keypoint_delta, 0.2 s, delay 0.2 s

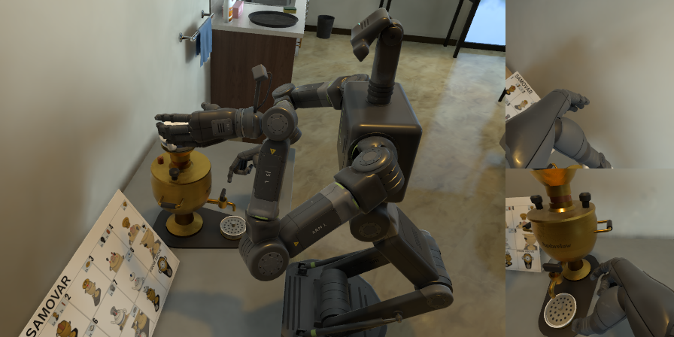R 13 771 958, -19 77 -61, -96 -1 29, 51, tips 15 2 125, 15 91 126, 7 43 74, -10 40 66, -21 39 59. L -129 406 738, -65 24 72, 74 1 67, 96, tips 15 12 123, 21 -106 124, 4 -106 125, -13 -107 122, -28 -104 102. Base. Camera 921, 4 60 80, 100 -6 0

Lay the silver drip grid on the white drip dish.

done
